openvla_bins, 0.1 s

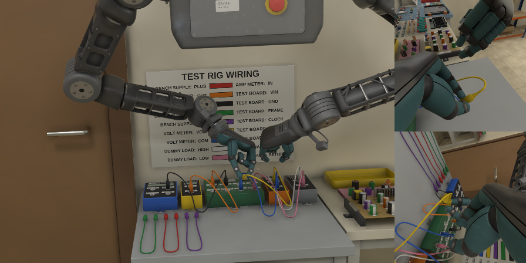R 209 73 1494, 6 58 81, -100 0 7, 14, tips 15 26 124, 15 67 126, 6 43 74, -10 40 66. L 130 118 1532, 5 95 -29, -100 5 -3, 0, tips 16 -36 124, 16 -57 125, 7 -45 63, -10 -44 55. Base. Camera 610, -4 -97 -23

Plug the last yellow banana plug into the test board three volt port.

115 129 122 142 124 126 37 128 128 128 128 128 128 128 128 128 128 128 128 128 128 128 128 128 128 0 128 128 128 128 128 128 128 128 128 128 128 128 128 128 128
